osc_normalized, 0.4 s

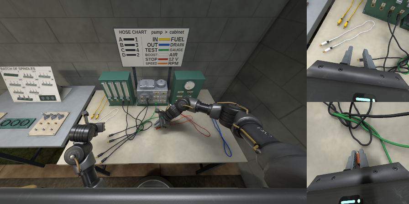R 509 -17 35, -5 57 -82, 99 10 0, 11. L 452 343 139, 61 18 -77, 18 -98 -8, 31. Base. Head 0 48. Camera 129 1 718, 67 0 -74, 0 -100 0

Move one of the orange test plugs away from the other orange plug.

[-0.380, -0.197, 0.023, -0.005, 0.003, 0.097, 1.00, 0.000, 0.000, 0.000, 0.000, 0.000, 0.000, 0.43, 0.000, 0.000, 0.000, 0.000, 0.000]
